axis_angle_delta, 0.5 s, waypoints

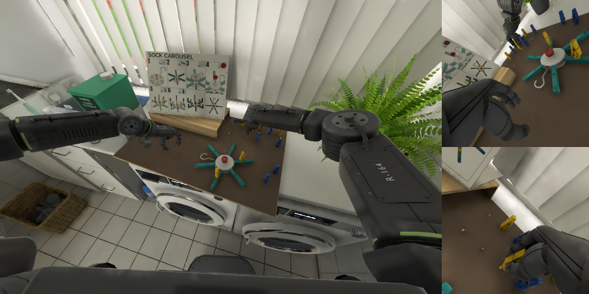R 686 -115 62, 1 -1 -100, 97 -25 1, 6, tips 12 29 105, 20 47 107, 5 49 105, -8 34 51, -18 33 46. L 525 221 124, 0 0 -100, -71 70 0, 36, tips 12 -15 104, 20 -63 105, 6 -64 105, -8 -34 55, -18 -33 50. Base. Head 2 49. Camera 133 4 584, 65 2 -76, 4 -100 0

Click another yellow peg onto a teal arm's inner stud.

right position: -7.9 8.5 2.6; rotation: 0.01 0.05 1.00 9.5; gripper: 0.0; thumb: 0.2 1.5 -0.6; index: -0.2 -1.0 -0.3; middle: 0.0 -0.6 -0.3; ring: 0.0 0.1 -0.2; little: 0.0 0.1 -0.2
left position: 0.0 0.0 0.0; gripper: 3.5; thumb: 0.0 0.0 0.0; middle: 0.0 0.0 0.0; ring: 0.0 0.0 0.0; little: 0.0 0.0 -0.1
base: 0.0 0.0 0.0
